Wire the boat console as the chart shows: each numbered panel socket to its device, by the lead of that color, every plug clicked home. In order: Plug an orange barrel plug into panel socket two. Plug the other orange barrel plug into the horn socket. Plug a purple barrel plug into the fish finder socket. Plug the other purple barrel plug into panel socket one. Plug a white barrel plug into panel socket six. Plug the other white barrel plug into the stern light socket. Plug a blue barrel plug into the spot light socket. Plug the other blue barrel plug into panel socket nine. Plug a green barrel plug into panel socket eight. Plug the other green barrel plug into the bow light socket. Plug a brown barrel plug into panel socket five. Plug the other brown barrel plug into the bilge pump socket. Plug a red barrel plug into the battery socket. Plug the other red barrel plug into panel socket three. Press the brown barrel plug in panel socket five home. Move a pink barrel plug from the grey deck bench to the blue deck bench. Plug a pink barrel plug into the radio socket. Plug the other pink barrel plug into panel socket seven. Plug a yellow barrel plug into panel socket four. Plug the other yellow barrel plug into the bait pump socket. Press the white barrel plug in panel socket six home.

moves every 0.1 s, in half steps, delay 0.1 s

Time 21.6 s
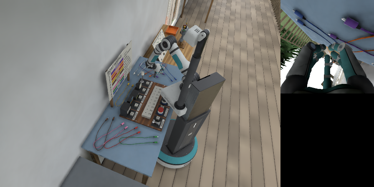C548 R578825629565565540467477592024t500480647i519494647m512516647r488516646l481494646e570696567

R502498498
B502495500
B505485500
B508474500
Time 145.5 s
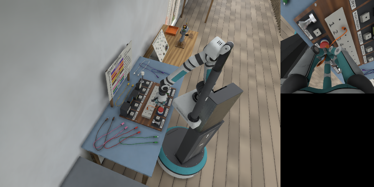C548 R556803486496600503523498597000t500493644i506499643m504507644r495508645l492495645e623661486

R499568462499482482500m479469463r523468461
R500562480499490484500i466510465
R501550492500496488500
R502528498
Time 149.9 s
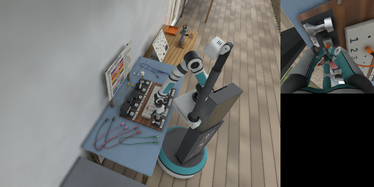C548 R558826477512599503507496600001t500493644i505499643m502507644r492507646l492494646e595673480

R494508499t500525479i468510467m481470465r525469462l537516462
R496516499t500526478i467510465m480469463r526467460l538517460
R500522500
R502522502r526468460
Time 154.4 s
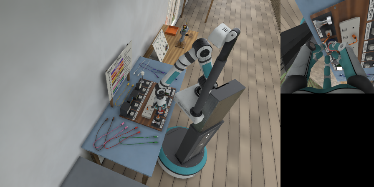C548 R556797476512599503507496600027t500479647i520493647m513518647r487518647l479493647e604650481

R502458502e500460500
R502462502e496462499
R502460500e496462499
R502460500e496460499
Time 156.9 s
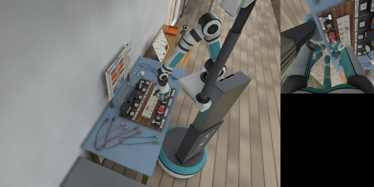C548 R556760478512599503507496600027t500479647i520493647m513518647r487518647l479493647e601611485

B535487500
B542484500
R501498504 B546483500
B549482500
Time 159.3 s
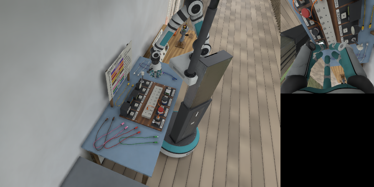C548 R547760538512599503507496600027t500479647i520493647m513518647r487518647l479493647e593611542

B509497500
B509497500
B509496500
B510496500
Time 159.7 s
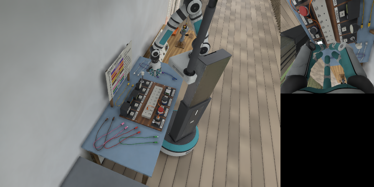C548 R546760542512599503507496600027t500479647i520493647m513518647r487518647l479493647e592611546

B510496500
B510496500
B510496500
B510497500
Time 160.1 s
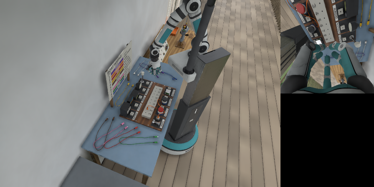C548 R546760547512599503507496600027t500479647i520493647m513518647r487518647l479493647e591611552

B510497500
B509497500
B509496500
B509496499
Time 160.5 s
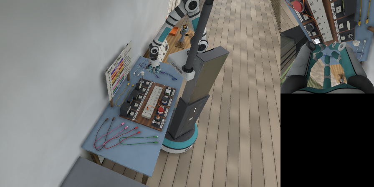C548 R545760551512599503507496600027t500479647i520493647m513518647r487518647l479493647e590611555

B508497500
B507498500
B507497500
B507497500
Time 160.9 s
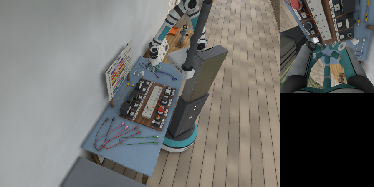C548 R544760555512599503507496600027t500479647i520493647m513518647r487518647l479493647e590611559

B506498500
B505499500
B504498500
B503498500
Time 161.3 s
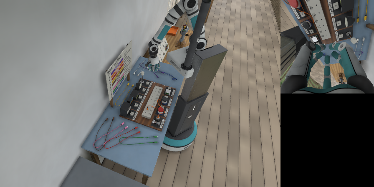C548 R544760558512599503507496600027t500479647i520493647m513518647r487518647l479493647e589611562

B503499500
hold
hold
hold
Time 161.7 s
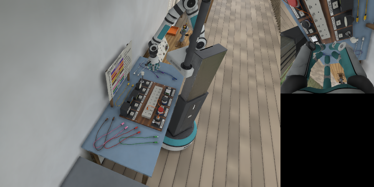C548 R544760559512599503507496600027t500479647i520493647m513518647r487518647l479493647e589611563

hold
hold
hold
hold
hold
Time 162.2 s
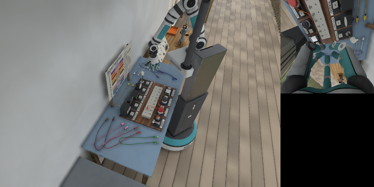C548 R544760559512599503507496600027t500479647i520493647m513518647r487518647l479493647e589611563

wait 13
R503502504
R505516517499492494500
R510532535496484487500
R513548550490478481500
R513558561486470478500
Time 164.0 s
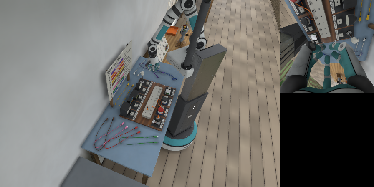C548 R545766564519598502498498600027t500479647i520493647m513518647r487518647l479493647e581616567

R516562564482466479500
R516560564478464482500
R517556560475462486500
R516554556472462489500
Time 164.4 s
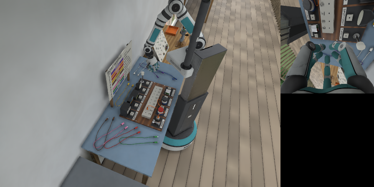C548 R548779578534594494473516595027t500479647i520493647m513518647r487518647l479493647e566628578

R514552554470462493500
R514552552469462496500
R516550552467464498500
R515548550468466502500
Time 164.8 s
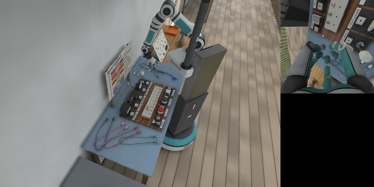C548 R551790588542590485452536580027t500479647i520493647m513518647r487518647l479493647e560638588

R515548550467466506500
R515548548467466508500
R515546548465468510500
R515546548466468512500
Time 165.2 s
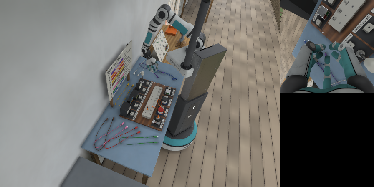C548 R553801599545585473434552554027t500479647i520493647m513517647r487518647l479493647e557651602

R515548550466468516500
R515550550467470520500
R516550552469472522500
R516550554470472524500
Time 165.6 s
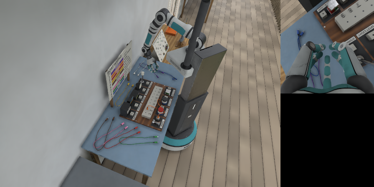C548 R556811610543581461419554521027t500479647i520493647m513517647r487518647l479493647e558665615

R516554556471472528500
R518556556473472529500
R518554554477476529500
R516550552483480528500
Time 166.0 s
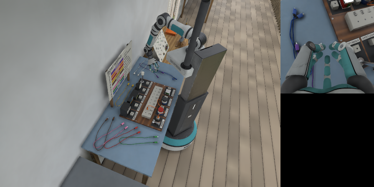C548 R559824622537579451408538492027t500479647i520493647m513517647r487518647l479493647e564679628

R514542544488484523500
R512530532493490518500
R507516517498494511500
hold
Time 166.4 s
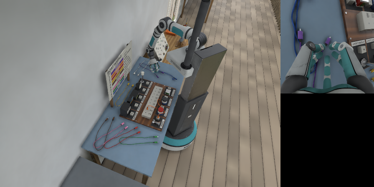C548 R562834632529579446405519477027t500479647i520493647m513517647r487518647l479493647e570691635

R502500498500500500500
R502498498
hold
hold
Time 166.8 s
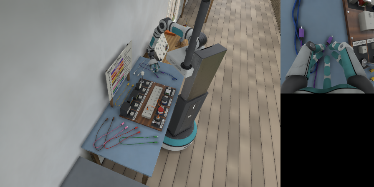C548 R561834632529579446405519476027t500479647i520493647m513517647r487518647l479493647e570691635

hold
R504498499
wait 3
R513502481500502500500
R522508463500504500500
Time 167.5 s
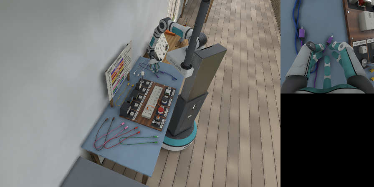C548 R562834632529579446405519476027t500479647i520493647m513517647r487518647l479493647e570691635

R523514459
R521518462
R515520473
R508518488t500502500i497501500m499499500r501499500l502501500
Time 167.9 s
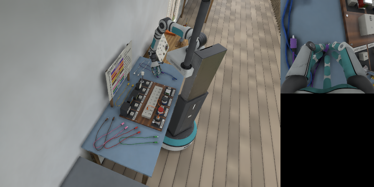C548 R567838623528579445404519478027t500479647i520493647m513517647r487518647l479493647e569692634

R504512497t500505500i494502500m497496500r503496500l506502500
R504508499t500505500m495493500r505493500
Rt500506500i494502499m497496500r503496500l506502499
R502502500t500506500i494502500m496495500r500499500l501501500
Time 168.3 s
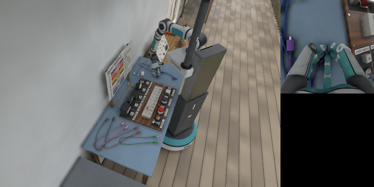C548 R567841623528579445404519478016t500484647i515495647m509513647r491514647l484494647e570694634

Rt500502499i497501498m498497498r501497498l503502498
R500498500t500503497i494502496m496494496r504493496l507503496
R500498502t500503497i493502495m496494495r504492496l508504495
Rt500504498i493502496m496494496r504492496l508504496
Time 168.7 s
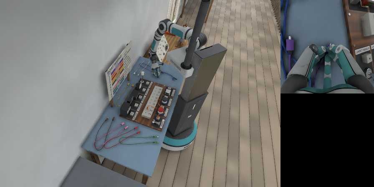C548 R567841623528579445404519478009t500488645i511496645m507509645r493512646l487494646e569694634

Rt500502499i496502498m498497498r502494498l505504498
R502498500t500503499i494502497m497496498r503493497l507504497
Rr503493496
Rt500503498m497495497
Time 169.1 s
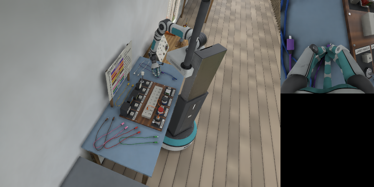C548 R567841623528579445404519478007t500488645i510496645m506509645r494512646l488494646e570694634

Rt500504498r503492496
Rt500503498i495502497r502493497
Rt500503499m498496498
hold
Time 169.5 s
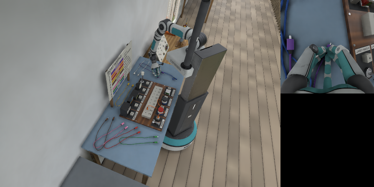C548 R566841623528579445404519478007t500489645i510496645m506508645r494512646l489494646e570694634

Rt500504498i494502497m497496497
Rm496495497r503492496l507505496
R502496500
R502492500
R502486500t500503498m498496497r502493496l506504496
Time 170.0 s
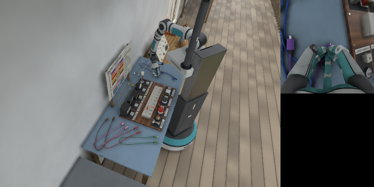C548 R566840623528579445404519478006t500489645i509496645m505508645r495511646l489494646e570694634

R506482499502504502500
R516478499514522501500
R526476499528542499500t500504498m497495497r503492496l507504496
R534476496534550498500t500503499m498496498r502493497
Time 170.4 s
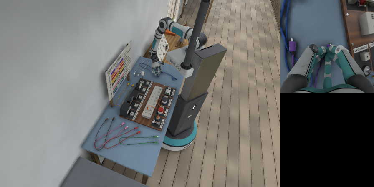C548 R567837623524581447403519486006t500489645i509496645m505508645r495511646l489494646e571688635

R537478491538550497500
R536480487542546494500
R536482483543542492500l506504496
R533486480549534491500
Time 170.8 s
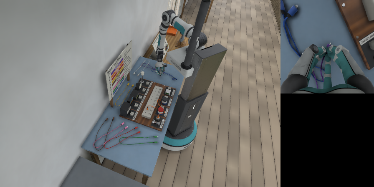C548 R574833622510594466406520528006t500489646i509496645m506508645r495512646l489494646e574673636

R535490477555526490500
R531492472557516492500
R531496468559504491500t500503498m497495497l505504497
R525502471558492493500t500504498r502493496
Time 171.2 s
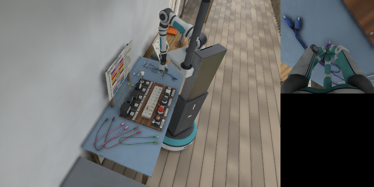C548 R581831619512599503415509553005t500489645i509497645m505508645r495510646l490495645e564668625

R524506473556482496500
R520508474553474499500t500500501i501500501m501501502r500500501l498500502
R518510474547468502500t500500501i499501499m500500501r501499499l500500501
R518514478543462504500t500504498i494502497m497495497r504494497l505502497
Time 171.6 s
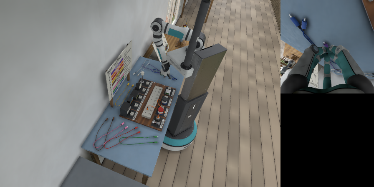C548 R586832614512589545410490543006t500489646i510496646m506508646r493509646l489496645e546681599

R517514481540458505500t500501500i499500500m500499500r501499500l501500500
R514512485531466504500i500500501
R509506492517482503500
Rl501501500
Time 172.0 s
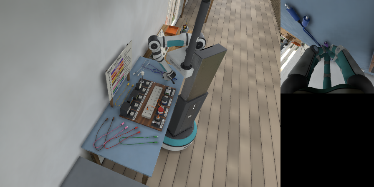C548 R589834611493572569403479512008t500488647i511496647m507509647r493510647l488496647e540702568

Rm499499500
hold
hold
hold
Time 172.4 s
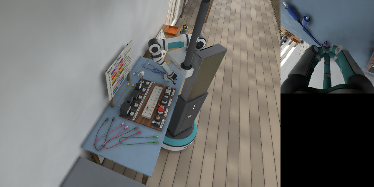C548 R589834611491571570403478510008t500488647i512496647m507510648r493510647l488496647e541704565

R500502500
hold
R502500500
hold
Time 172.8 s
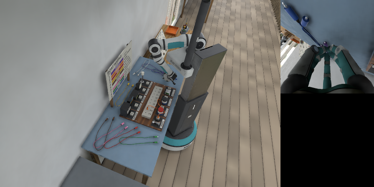C548 R589834611491571570403478510008t500488647i512496647m507510648r493510647l488496647e541704565

hold
R501486504488512500500t500500499i500500499m500500499r500500499l500500499
R499472508474524501500t500497499i503499499m502503499r498503499l497499499
R501472514466530502500t500493499i507498499m504506499r496506499l493498499
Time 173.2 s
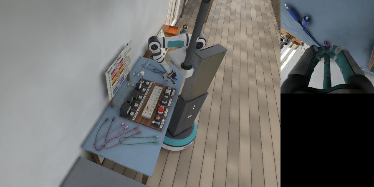C548 R589832611495575566404479517009t500487647i512496647m507510647r492510647l488496647e540701569

R501480518462530503500t500491500i509497500m506508500r495508500l491497500
R500486520460528505500t500489500i511497500m507509500r494509500l489497500
R500490522461524507500t500490501i511497501m507509501r494509501l490497501
R500492524461518507500t500493500m505507500
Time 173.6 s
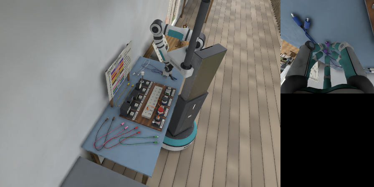C548 R588829614505591542411485543030t500476646i522493646m513518646r487519646l478493646e547681601

R501492526461510509500
R499492531461504509500l498499500
R501494536461492507500
R499494541464480505500
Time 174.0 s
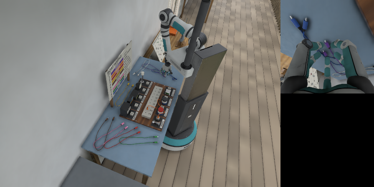C548 R588828621501600510413496550042t500471646i528491647m517524646r483524647l473491647e572666632

R503496526478484502500
R501498508
hold
hold
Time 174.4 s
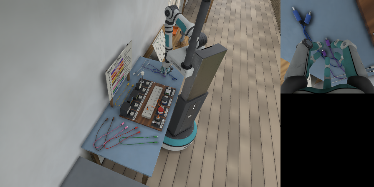C548 R588827624500600500410500544042t500471646i528491647m517524646r483524647l472491647e579664637

R502522498500502500500
R504544497500504500500
R503552495500504500500
R501550496500504500500
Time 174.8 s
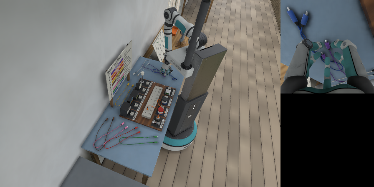C548 R588835624500600500411500546042t500471646i528491647m517524646r483524647l472491647e577672638

R501538496
R502526498t500501500i497501499m499499500r501498499l502501500
R502516500t500505500i494502499m497496500r503495499l505502500
R504508499r503495500
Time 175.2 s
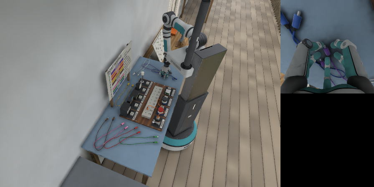C548 R588842623500600500411500546039t500472646i525492647m516523647r484522646l474492647e576680639

R504504499t500505500i495501500m497496500l505501500
Rt500505500i496501500m497496500r503496500l505501500
Rt500505500i496501500m497496500r503496500l505501500
Rt500505500i495501500m497496500r503496500l505502500
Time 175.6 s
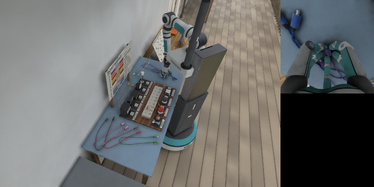C548 R588842623500600500411500546028t500478647i521493647m513518647r487518647l479493647e576680639

Rt500505500i500499500m499498500r503496500l505502500
Rt500501500i501500500m501500500r504495500l505502500
Rm500500499r501499499l505502499
Rl505502499
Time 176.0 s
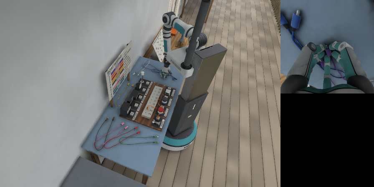C548 R588842623500600500411500546025t500480647i521493647m514517647r489515648l485495647e576680639

Rt500503499i497501499m498499499r502497498l501500499
Rt500507497i491502496m494493496r507490495l506502496
R502498500t500511494i485504492m490487492r511485491l512504492
R502492500t500514492i482505490m489485490r513483488l515505490
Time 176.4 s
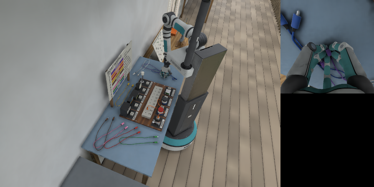C548 R588842623500600500411500546022t500481647i519495646m512516646r489514647l490497644e576680639

R502482498i485503492m490489493l510503494
R502472498i487500494m490492494r513487490l507502496
R502460500t500508496i492496497m491496496r508494495l502501499
R504448499t500507497i492495497m491495495l503502498
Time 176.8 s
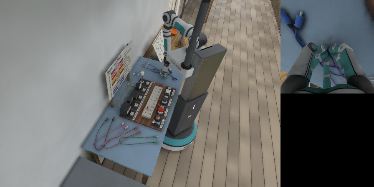C548 R588837623500600500411500546015t500484645i516499644m512513645r490508645l495497642e577674638

R504438499
R502432500i492494497m491495495
R502432500
R502438500
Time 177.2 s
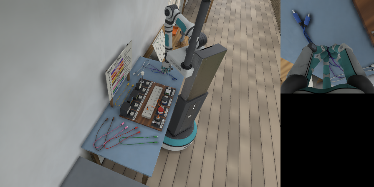C548 R588822623500600500411500546015t500484646i516498644m512513645r490508645l495497642e579659635

R502462500t500509495i490494496m489494494r509493494l505503497
Rt500508496i492493497m490496495r508494495l503502498
hold
hold
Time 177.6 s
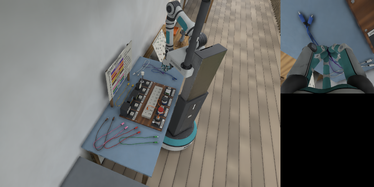C548 R588818623500600500411500546015t500484646i516497644m511513645r489508645l494497642e580654633

Ri492493497r509495495
R503498495m490497496
R506500479
R509502460498500500500
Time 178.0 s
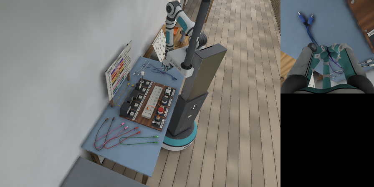C548 R588818622500600500411500546015t500485646i516496645m511513645r489508645l494497642e580654633

R510508443498504500500t500505497i493504496m494492494r509494494
R512520435500506500500
R511546447500510500500t500505497i495505496m493491494r510494493l503502498
R508568466502514502500t500506497i494503497m491492494r511492493l504502498
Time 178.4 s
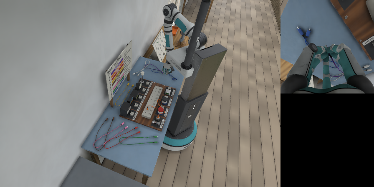C548 R590823609501600499414501550013t500487644i510497642m512511644r489508645l496498641e571663630

R505570483502512502500t500505497i496501498m492494495r510494494l502501499
R504562491500508502500t500505497i495502497m491493494r511492493l504502498
R503550495t500507496i494502496m490493493r512490491l505502496
R504540497i493502496m490492493l506502496
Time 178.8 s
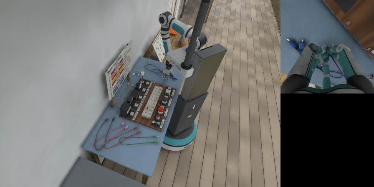C548 R590838607500600500417500556011t500488644i510497642m512510644r489508645l497499640e567679631

R502526500
R502516500i493502496
R502514500
R502514502i494502496
